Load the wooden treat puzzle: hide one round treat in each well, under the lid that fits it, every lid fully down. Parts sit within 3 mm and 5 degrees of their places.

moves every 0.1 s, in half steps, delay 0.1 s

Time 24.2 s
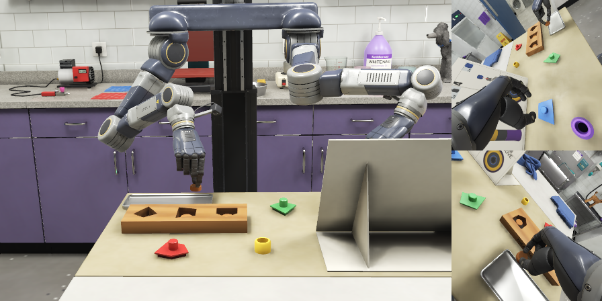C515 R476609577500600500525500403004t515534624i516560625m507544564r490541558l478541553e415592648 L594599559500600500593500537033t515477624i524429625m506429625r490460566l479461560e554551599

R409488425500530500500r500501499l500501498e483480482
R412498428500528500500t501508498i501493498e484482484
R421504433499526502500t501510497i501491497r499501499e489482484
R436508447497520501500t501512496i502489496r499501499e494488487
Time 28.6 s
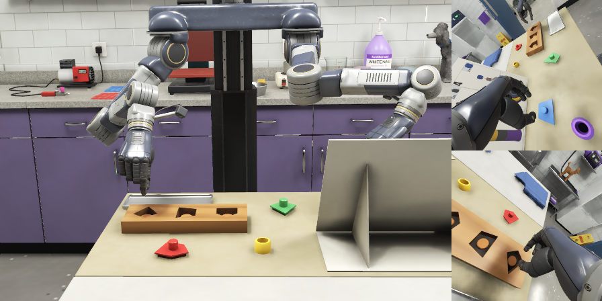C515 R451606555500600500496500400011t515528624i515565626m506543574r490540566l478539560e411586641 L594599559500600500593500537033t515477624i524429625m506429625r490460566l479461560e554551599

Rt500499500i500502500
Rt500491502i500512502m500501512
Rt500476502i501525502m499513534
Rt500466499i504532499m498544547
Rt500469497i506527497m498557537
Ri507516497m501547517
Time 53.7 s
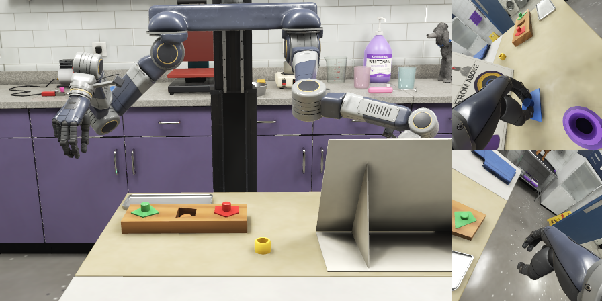C515 R405589583500600500473500404033t515523624i523571625m506571625r490540566l478539560e401584669 L593624558501600500595499532012t515465623i523436625m506438624r490460564l479461557e557562602

Lt504471486i498519493m500515493
L502498501t502476490i499516495m500512495r500500497l500500498
L501484503t502477491r500500497l500500498
L497466503500498500500t501479491i498515495m500511495l500500498
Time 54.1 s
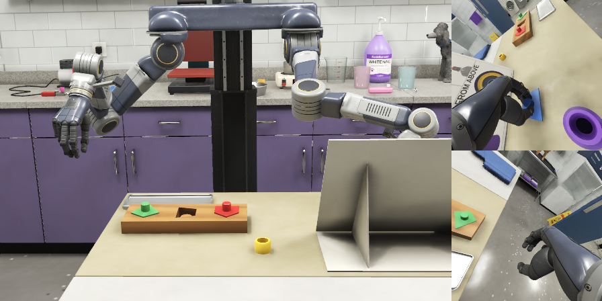C515 R405589583500600500473500404033t515523624i523571625m506571625r490540566l478539560e401584669 L593623558501600500595499532012t516465623i523436625m505439624r491460560l479461555e557562602

L478440501500488500500t501481492i498514495m501509496r499499497l500499498
L458420500500478500500t501483494i498512496m501507497e438464496
L424426500500468500500i498513496l500499499e407460507
L397444499499460502500t501479492i498514495m500509496r500499499l500499499
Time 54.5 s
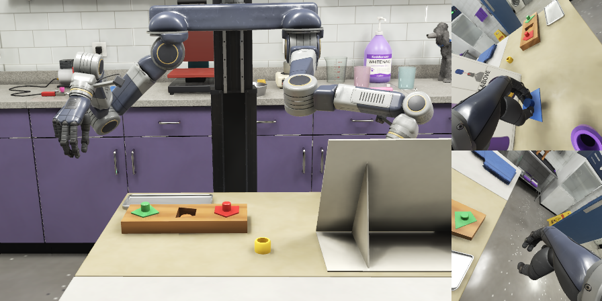C515 R405589583500600500473500404033t515523624i523571625m506571625r490540566l478539560e401584669 L588612558501600500592499540012t516465623i524436625m506439624r490459557l479460552e549557602

L384464499500456500500t502476490i498515495m500510495
L380480500500454500500t502475489r500498499l500499499e373486565
L378490499500454500500m500511495l500499499e378482579
L378496499500452500500e388484593
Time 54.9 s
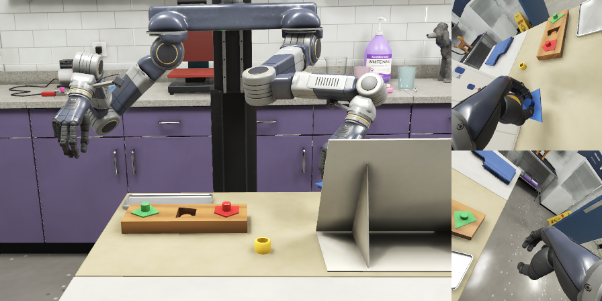C515 R405589583500600500473500404033t515523624i523571625m506571625r490540566l478539560e401584669 L563603557501600500574500567012t516465623i524436625m506439624r490458557l478459551e521552611

L378498499500450500500e399486605
L378498499499450502500e414488612
L376498498499450502500t501477491e430486614
L378498499500450500500e446486609
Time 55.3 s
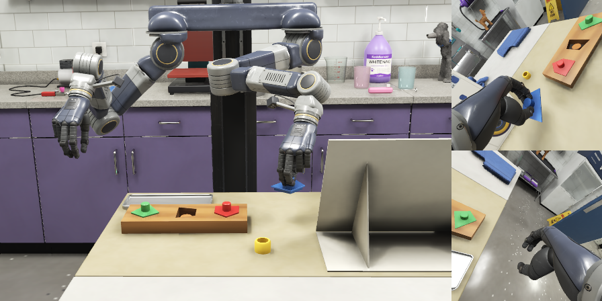C515 R405589583500600500473500404033t515523624i523571625m506571625r490540566l478539560e401584669 L533603557500600501539499592012t516465623i524436625m506439624r490457556l478458551e495548640

L378498499500450500500t501479491m500510495e461486597
L379500497500450500500i497514495e474484576
L383500496497454501500t501480492i497513495m500509495e485490556
R502498501 L389500496497458501500e494508536
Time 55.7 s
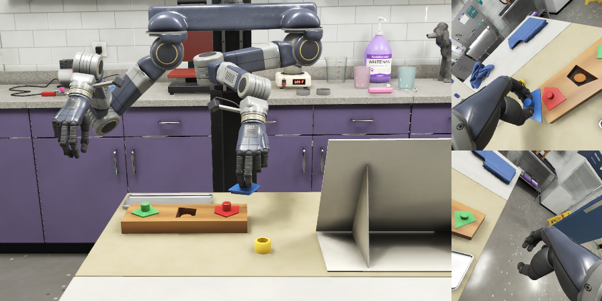C515 R405589583500600500473500404033t515523624i523571625m506571625r490540566l478539560e401584669 L505603556500600501503499600012t516465623i524436625m506439624r490457556l478458551e489545657

L393506498500460500500t502478491i498514495m499510495e502528511
L391512499500460500500t502476490i498516495m499511495e508534490
L406520498499464502500t502474489i497516494m499512495e512530477
L429528499499472502500t503473489i497518494m500514494e513524467
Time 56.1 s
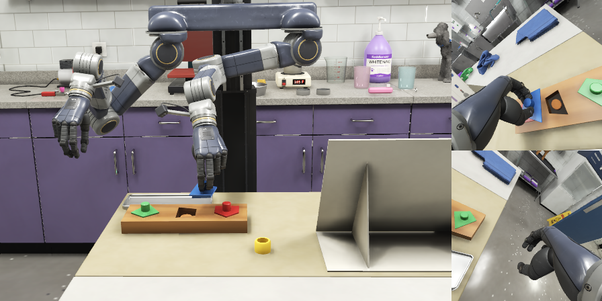C515 R405589583500600500473500404033t515523624i523571625m506571625r490540566l478539560e401584669 L481605555501600501474500597012t515465623i524437625m506439624r490457556l478458551e490551657

L461532502499482502500t503474489m500513494e511518474
L487528502t503475489i497517494
L499518502t502477491i497515495m500511495
Lt501485495i497511496m500508497r500499499
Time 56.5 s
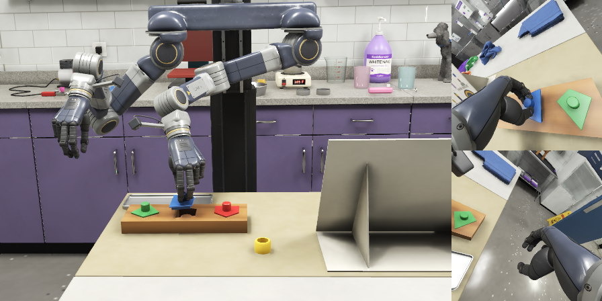C515 R405589583500600500473500404033t515523624i523571625m506571625r490540566l478539560e401584669 L473612555500600500464500593012t515465623i524437625m506439624r490457556l478458551e492554653

Lt501488497i498510497m500506498
Lt501489497i498509497m500505498
Lt501489497i499508498m500504498
Lt501489497i499507498
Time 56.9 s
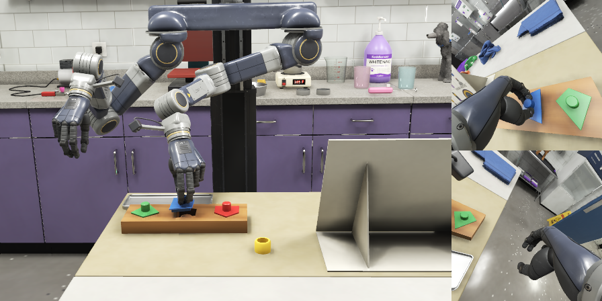C515 R405589583500600500473500404033t515523624i523571625m506571625r490540566l478539560e401584669 L473612555500600500464500593013t515467624i524437625m506440624r490457555l478458550e492554653

Lt501490497m500503499
hold
Lt502490497
hold
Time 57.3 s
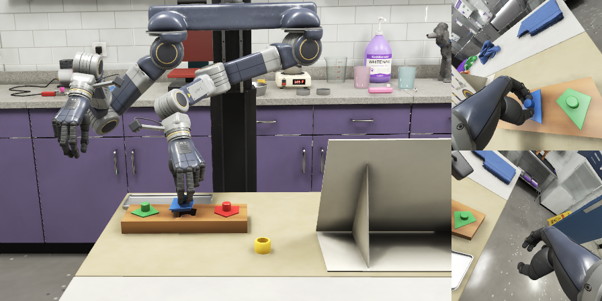C515 R405589583500600500473500404033t515523624i523571625m506571625r490540566l478539560e401584669 L473612555500600500464500593014t515467624i524437625m506439625r490457555l478458550e492554653

L505500504500498500500
L509506503500496500500
L514512503500494500500
L512514502
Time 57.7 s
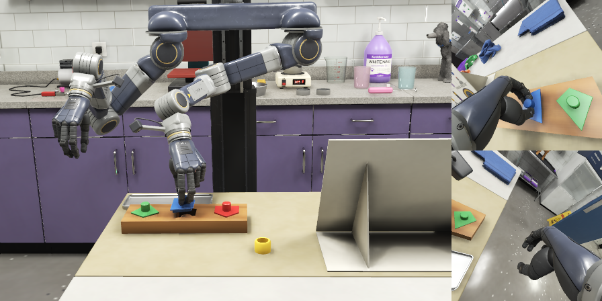C515 R405589583500600500473500404033t515523624i523571625m506571625r490540566l478539560e401584669 L474613555500600500462500592014t515467624i524437625m506439625r490457555l478458550e492555653

L508512501
L504512501
L501514503
L501518503t502489497m500504498
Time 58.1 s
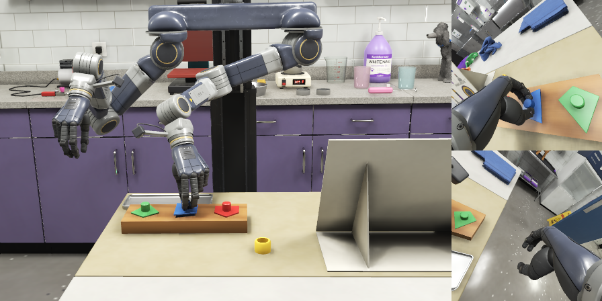C515 R405589583500600500473500404033t515523624i523571625m506571625r490540566l478539560e401584669 L475616555500600500461500592014t515467624i524437625m506439624r490457555l478458550e493557653

L501524503t502486496i498508498m500505498
L501528503t503482494i498510497m500506497
L501530503t503480493i498511496m500507497
Li498509497
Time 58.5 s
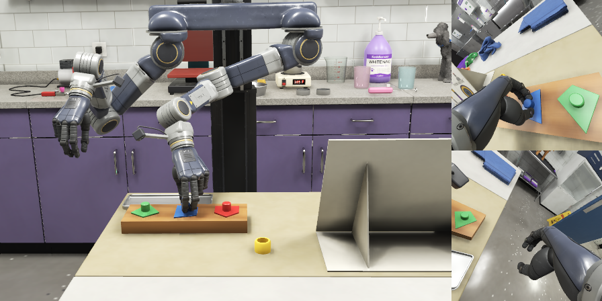C515 R405588583500600500473500404033t515523624i523571625m506571625r490540566l478539560e402584669 L475617555499600499461500592013t515467624i524438625m505440624r490457555l478458550e494558652

Lt503479493i498510497m500508497
Lt503477491i498511496m500509496
hold
L501526503t502485495i499508498m500506498
L501512503t500497500i500502500m500502500
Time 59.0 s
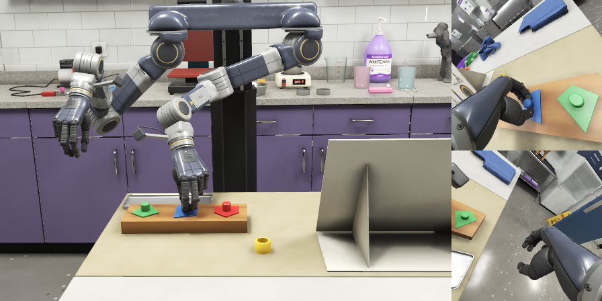C515 R405589583500600500473500404033t515523624i523571625m506571625r490540566l478539560e402584669 L475618555499600500461500592013t514467623i524438625m505440624r490457555l478458550e494558652

L501496503t500501500i500499500m500499500
L501480503t500503500i500497500m500497500e494488504
L503456503498502499500t500503500i500496500m500496500e489474509
L504418506498508499500t500505500i500495500m500494500r500501501l500500501e484458516
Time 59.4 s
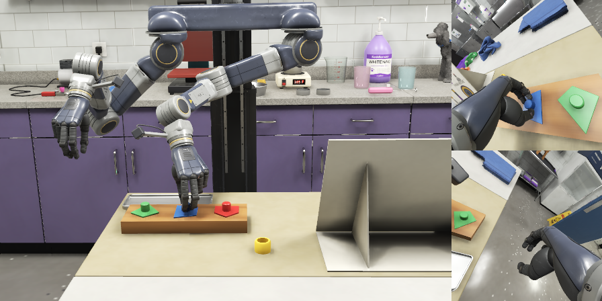C515 R405589582500600500473500404033t515523624i523571625m506571625r490540566l478539560e401584669 L475613554500600500461500592019t514470624i524435625m505437624r490457555l478458550e492555654

L509392510500514500500t501514500i500487500m500486500r500502504l500501503e481442519
L521382518500522500500t501515500i500487500m501486501l501503504
L537390527500528500500m501489501r500502506l500501504
L559420543500530500500r500501504l500501502e487442552
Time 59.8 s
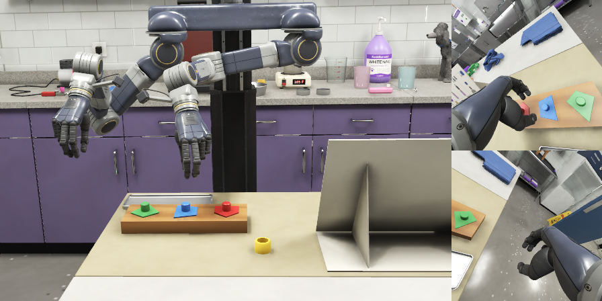C515 R405589583500600500473500404033t515523624i523571625m506571625r490540566l478539560e401584669 L478592557500600500474500596045t515483624i524422625m506423625r490459559l478460554e489546658

L574456555501528498500l500500502e491450558
L576486555501524498500r500500502
L566504548501518498500r500500502l501500502
L544514532501512498500r500500502
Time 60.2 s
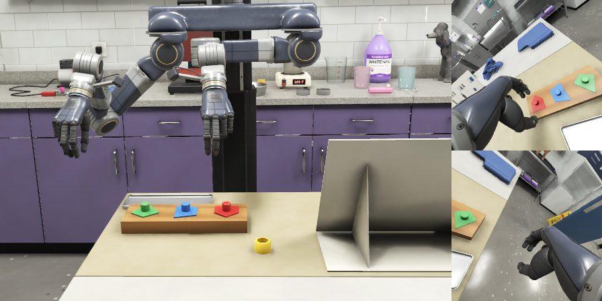C515 R405589583500600500473500404033t515523624i523571625m506571625r490540566l478539560e401584669 L494584569500600500494500600051t515486624i524420625m506420625r490460564l478461557e487534672

L524514517r500500502l501500502
L513508506500502500500r500500502l500500502
hold
Ll500500501
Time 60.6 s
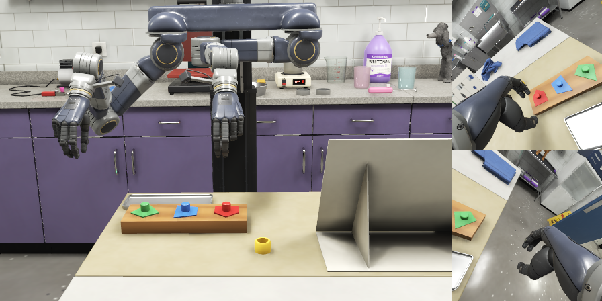C515 R405589583500600500473500404033t515523624i523571625m506571625r490540566l478539560e401584669 L497586571500600500497500600051t515486624i524420625m506420625r490460566l479461559e487534674

hold
hold
hold
hold
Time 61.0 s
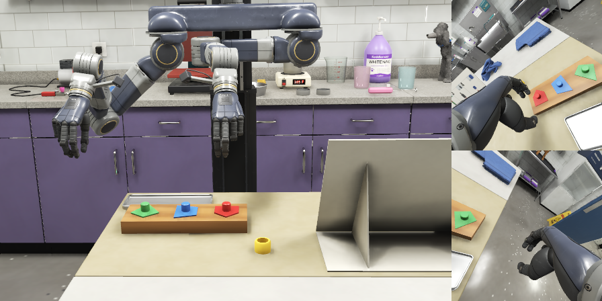C515 R405589583500600500473500404033t515523624i523571625m506571625r490540566l478539560e401584669 L497586571500600500497500600051t515486624i524420625m506420625r490460566l479461559e487534674

hold
hold
hold
hold
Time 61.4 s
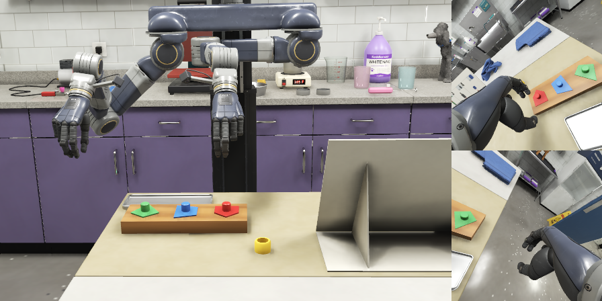C515 R405589583500600500473500404033t515523624i523571625m506571625r490540566l478539560e401584669 L497586571500600500497500600051t515486624i524420625m506420625r490460566l479461559e487534674

done
